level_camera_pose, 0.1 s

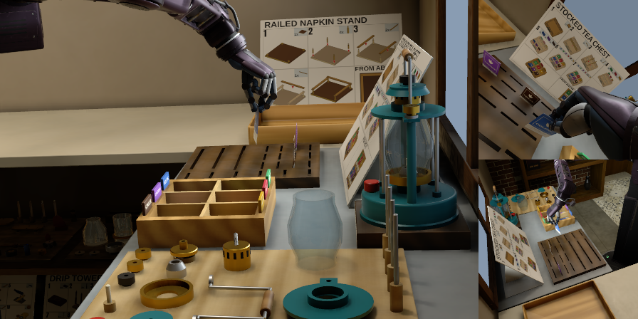R 21 283 1571, -7 100 1, 99 7 -10, 0, tips 12 32 105, 20 42 106, 5 45 105, -8 35 49, -18 34 44. Base. Camera 1263, -1 24 97, 100 6 0
R505571643493600501599507490000t500500500i500500500m500500500r500500500l500500500 B500500500

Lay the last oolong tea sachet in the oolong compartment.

R495572631492600501599508490000t502509497i499497499m500497498
